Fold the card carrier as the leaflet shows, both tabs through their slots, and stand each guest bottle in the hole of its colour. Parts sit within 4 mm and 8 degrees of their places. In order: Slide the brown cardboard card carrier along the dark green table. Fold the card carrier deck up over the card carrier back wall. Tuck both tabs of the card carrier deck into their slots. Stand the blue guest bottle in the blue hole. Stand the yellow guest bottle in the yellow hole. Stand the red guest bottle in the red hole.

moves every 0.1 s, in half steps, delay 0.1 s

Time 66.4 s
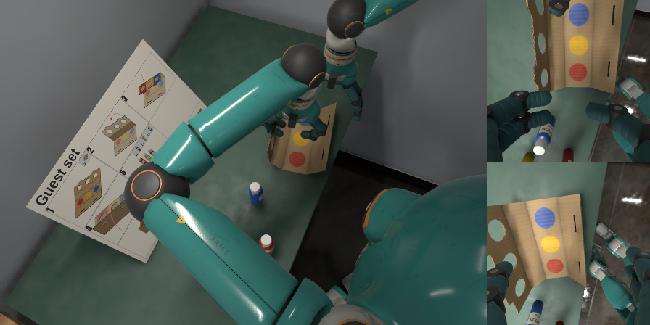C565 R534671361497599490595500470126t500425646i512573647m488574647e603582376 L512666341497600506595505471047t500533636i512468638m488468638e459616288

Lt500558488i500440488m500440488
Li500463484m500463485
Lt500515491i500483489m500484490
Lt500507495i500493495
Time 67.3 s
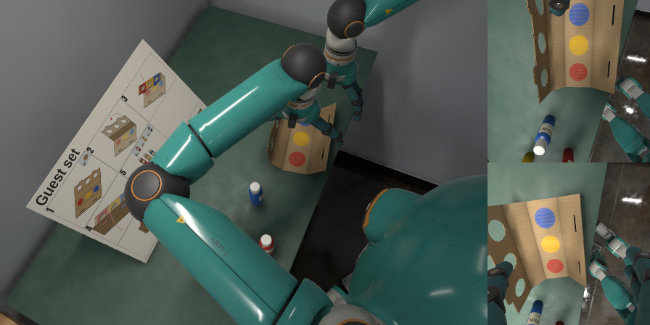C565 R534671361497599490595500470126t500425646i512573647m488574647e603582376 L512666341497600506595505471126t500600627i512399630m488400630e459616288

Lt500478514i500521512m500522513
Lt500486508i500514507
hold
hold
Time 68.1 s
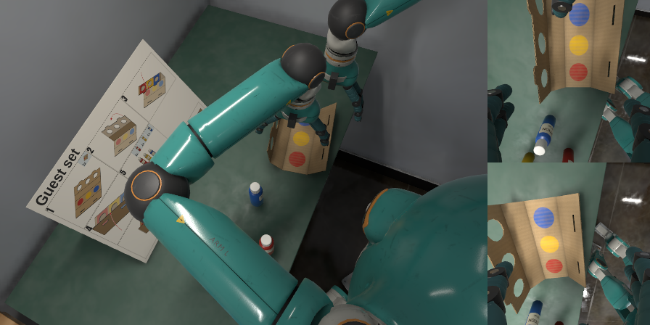C565 R535672361497599490596500471126t500425646i512573647m488574647e603582376 L512666341497600506595504471123t500571646i512431647m488431647e459616288

R513514491498498501500 L493502505498498494500t500491500i500512500m500511500
R515516490498498501500 L492502506498498494500t500493500i500513500m500512500
R516518489498496501500 L490502507499498496500t500494500i500513500m500512500
R518518490 L490502507498500494500t500494500i500512500m500511500
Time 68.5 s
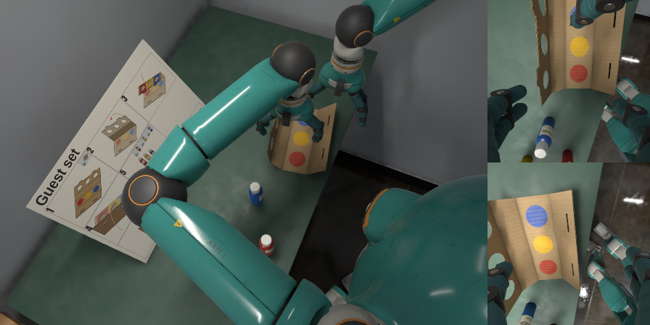C565 R538675359496599490596501472126t500425646i512573647m488574647e605583377 L510667343501600505596500472096t500559646i512446646m488445647e457617287

R519518489501498502500 L490502507500500493500t500493500i500512494m500512496
R518520487501496502500 L490504507500498493500t500492500i500512490m500512492
R520524486500496503500 L489504508499498491500t500492500i500513485m500513487
R518528487 L487504509499498491500t500491497i500511489m500512487
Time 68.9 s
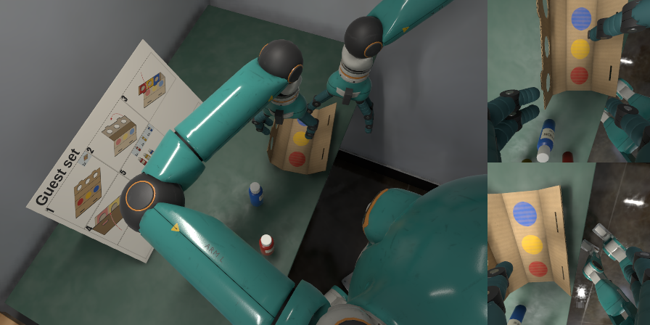C565 R542680356495599490597502475126t500425646i512573647m488574647e608584378 L508667344507600504596495473073t500551646i512462640m488461642e456618286

R518530490498498501500 L485504510499498491500t500491494i500511493m500511491
R513532491e494506502 L485504510499498491500t500490491i500510498m500510496
R510534493501498502500e492510503 L487506509499498491500t500489488i500506500m500509499
R507534495e491514504 L487508509499498491500t500488489i500505500m500505500
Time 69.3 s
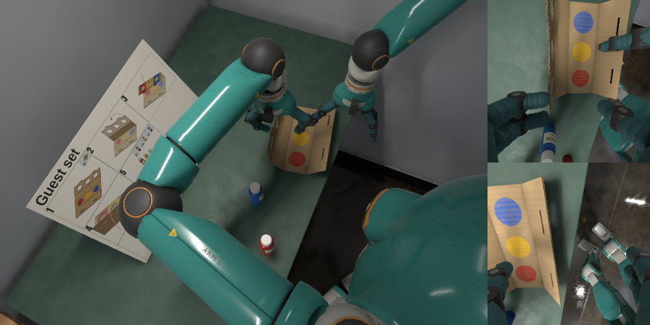C565 R546686354494599489597503476126t500425646i512573647m488574647e608586379 L505668346514599503596488474048t500539639i512475631m488474631e455620284

R503534498 L489512508497498492500t500491493i500503500m500504500
R500530500 L490514510497498492500t500493497
R501528502 L491514508499498491500t500494499
R500526500 L493516507500500493500t500495500
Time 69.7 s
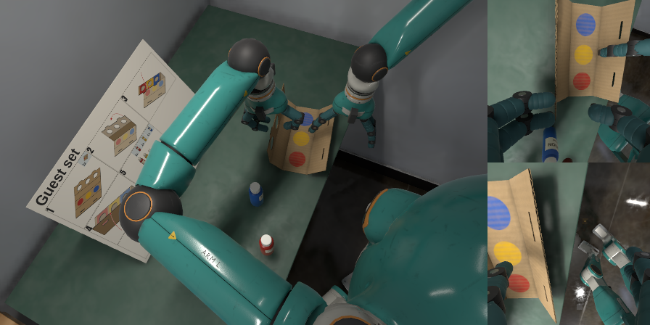C565 R546694353494599489597504477126t500425646i512573647m488574647e606590379 L503671348520598502595481476032t500528630i512479631m488479631e455623283

R500524500 L495518506498500494500t500495499i500501499m500501499
R500522500 L498518504t500495499i500503499m500503499
R500522500 L500518503500500497500t500500499i500501500m500501500
R500518500 L498516501500500497500t500499500i500499500m500499500
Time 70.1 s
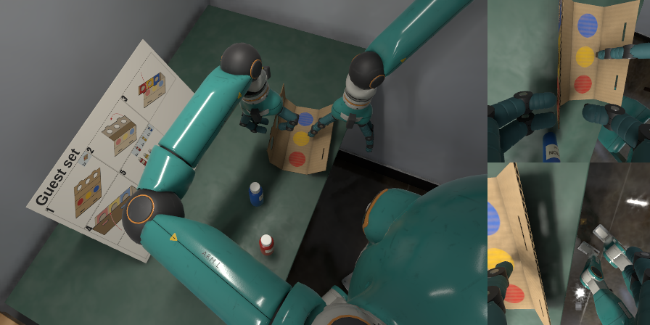C565 R546699353494599489597504477126t500425646i512573647m488574647e604593380 L502675349524597501594477476025t500522629i512480630m488480630e455625283

R500516500 L498514501498500497500
R500514500 L500512503i500499500
R500512500 L500512503500500497500
R500510500 L498508501
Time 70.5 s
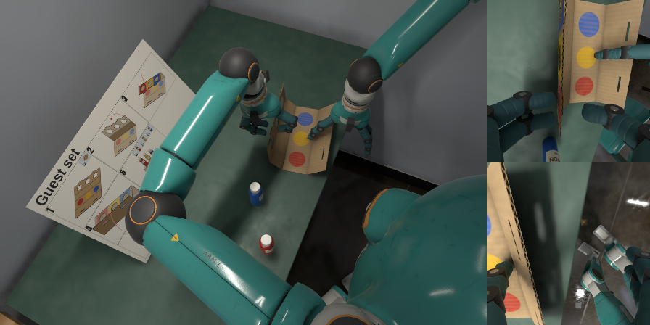C565 R546702353494599489597504477126t500425646i512573647m488574647e603595381 L502678350526597500594475476026t500522629i512479630m488479630e455628283

R500510500 L497506500
L498504501
R503508500
hold
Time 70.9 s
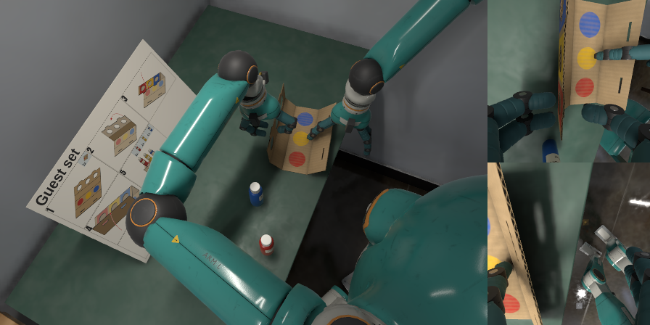C565 R546703353492599490597505477126t500425645i512573647m488574647e603596381 L502679350527596501594474476026t500522629i512479630m488479630e455629282

hold
R500506500
hold
L498500501
hold
hold
Rt500502501
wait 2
L506508498
L517514496
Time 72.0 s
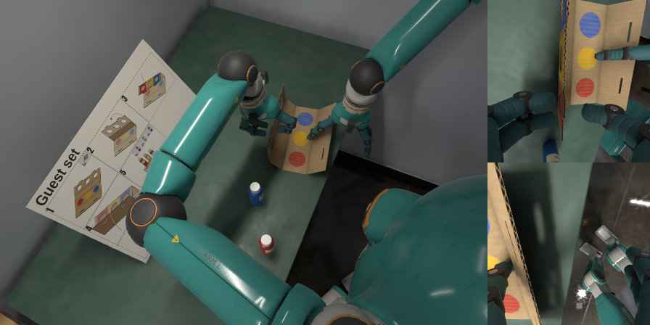C565 R546703353492599490597506477126t500424645i512573647m488574647e603596381 L502679350527596501594474476026t500522629i512479630m488479630e455629282

Rt500502501 L530510494503500500500
L538502491506500501500
L542498490508500501500
L545500491511500502500
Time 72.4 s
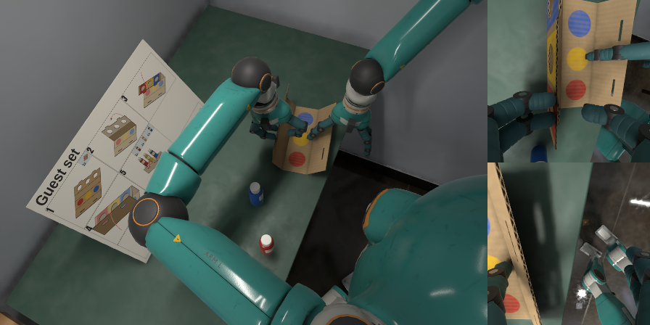C565 R546703353492599490597506477126t500425645i512573647m488574647e603596381 L509681348526596503594475476026t500522629i512479630m488479630e455630282

L546506490512500504500
Rt500502501 L544512489511498505500
L540520491512498506500
L536528492512498511500
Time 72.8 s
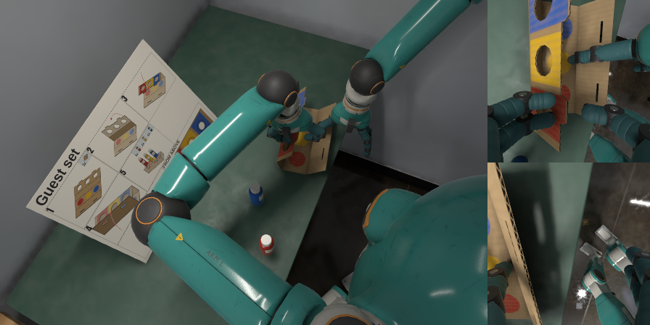C565 R546703353492599490597506477126t500425645i512573647m488574647e603596381 L518682346523597512595481475026t500522629i512479630m488479630e456631283

L528536495511496512500m500501501
Rt500503501 L519540496508496511500
L508542497505498514500
L498540501503498515500i500499501
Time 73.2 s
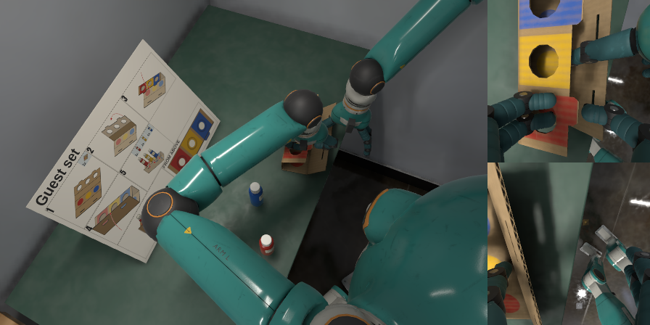C565 R546703353492599490597506477126t500425645i512573647m488574647e603596381 L524690345513597520597492476025t500522629i512480629m488479631e458634285

L492532503502498510500m500499500
L491526501502498506500
L496520501i500498502
Li500500501
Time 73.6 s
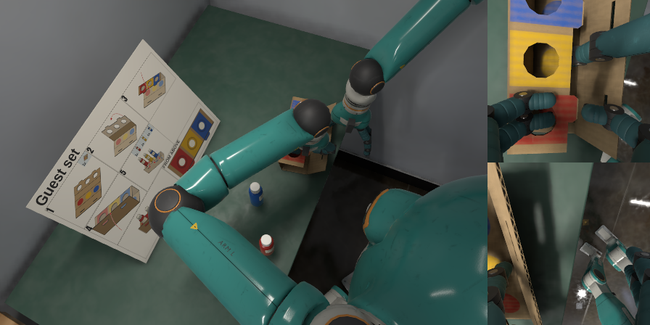C565 R546703353492599490597506477126t500425645i512573647m488574647e603596381 L522696345505597522597500477026t500522629i512479630m488479630e460636287

Li500500501
hold
hold
L500504500m500501500
L498504501
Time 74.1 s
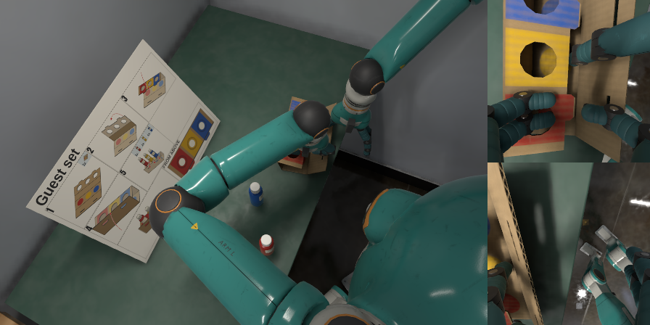C565 R546703353492599490597506477126t500425645i512573647m488574647e603596381 L522696346505597522597500477026t500522629i512479631m488479631e460637287

L494488502498500497500
L486468505497502492500
L474454508493502490500
Rt500503502 L461452510489502491500
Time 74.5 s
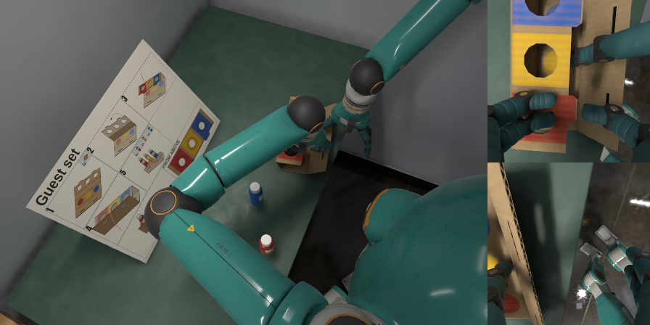C565 R546703353492599490597506477126t500425645i512573647m488574647e603596381 L520692346509598520597496476025t500522629i512480631m488479631e459635286

L446454513485502493500i500499500
R502504499 L436454513483502497500
R500494500 L454442498486500507500
R500480500 L482430481491498518500
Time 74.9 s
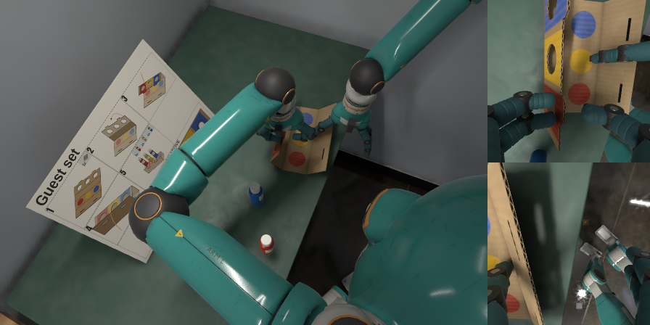C565 R546703353492599490597505477126t500425646i512573647m488574647e603596381 L509681348512599509597491476025t500522629i512479631m488479631e456628284

R502464499 L511436470495498521500
R500452500t500499499e511468492 L533452470497498517500
R495442503t500498499e515462490 L539466475498500511500
R491434508499498498500 L532476483499500506500
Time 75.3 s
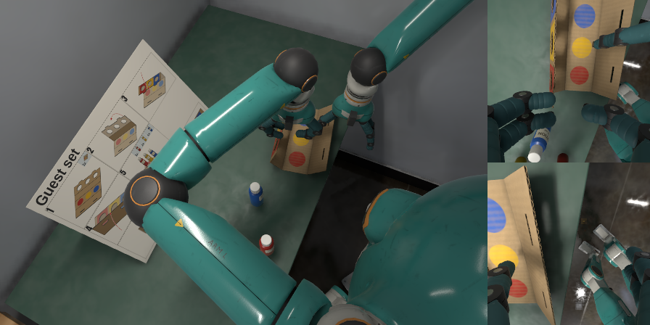C565 R546694354493599490597504477126t500427647i512573647m488574647e605591380 L512668342499600506597503477026t500522629i512479631m488479631e457618287

R481432515499498496500 L518488490500500503500
R472436522t500499499
R467442523500500497500 Lm500499500
R469452522500500497500
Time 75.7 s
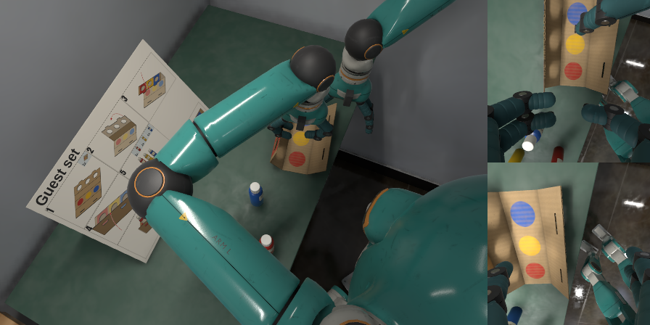C565 R541679357495599489597502477126t500425646i512573647m488574647e607585378 L515666340496600506597505477026t500522629i512479631m488479631e460615289

R475462520500500497500
R481470515500500497500
R489484508
hold
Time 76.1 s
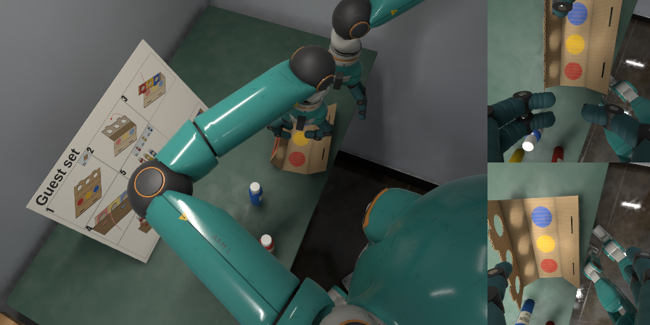C565 R536671361497599490597500477126t500425645i512573647m488574647e605582377 L515666340497600506597505477026t500522629i512479631m488479631e460615289

hold
hold
R500500500 Lt500504502i500497502m500497502
Lt500522511i500479511m500479511
Lt500551510i500448511m500448511
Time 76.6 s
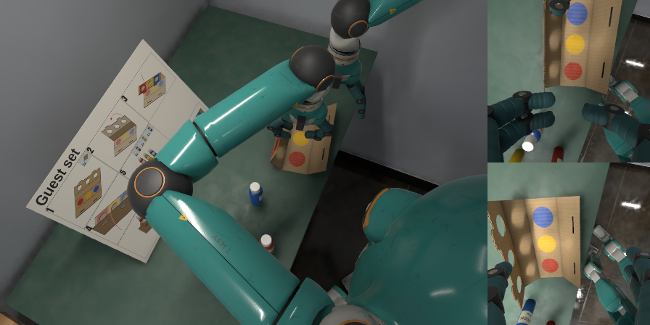C565 R536671361498599490597500477126t500425645i512573647m488574647e605582377 L515666340497600506597505477029t500523630i512477632m488477632e460615289

Lt500566499i500430499m500430499
Lt500558488i500440488m500440488
Lt500535486i500463485m500463485
hold
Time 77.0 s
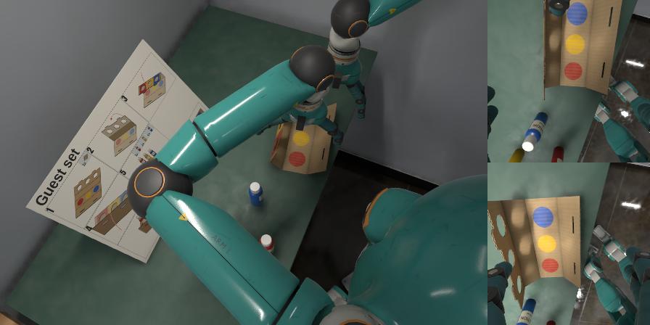C565 R536671361497599490597500477126t500425645i512573647m488574647e605582376 L515666340497600506597505477126t500591633i512407635m488407635e460615289

Lt500507495i500494496m500495496
Lm500499499
L502510499t500496504i500506503m500506503
L503528498500500497500t500495504
